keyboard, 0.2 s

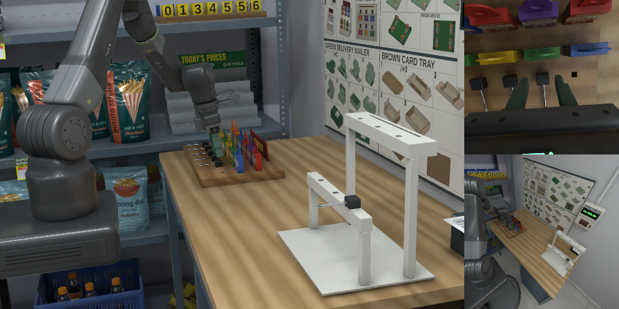R -66 431 1607, 17 98 3, 20 0 -98, 42. Base. Camera 504, -1 27 96, 100 6 0

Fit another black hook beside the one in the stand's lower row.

> d1 s1
